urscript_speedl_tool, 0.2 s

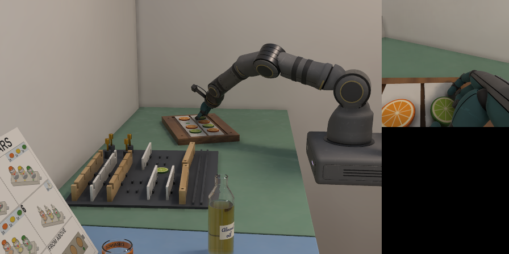R 29 504 2056, -52 83 20, 35 0 94, 33, tips 13 9 92, 13 70 93, 5 37 59. Base. Camera 1370, 0 25 97, 100 1 0

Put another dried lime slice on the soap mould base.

speedl(in_tool([0.000, 0.000, 0.000, 0.00, 0.00, 0.00]), a=5)
rq_move(142)
set_thumb([0.007, -0.007, 0.004])
set_index([-0.004, 0.007, 0.000])
set_middle([0.000, -0.001, 0.006])
set_base([0.000, 0.000, 0.00])
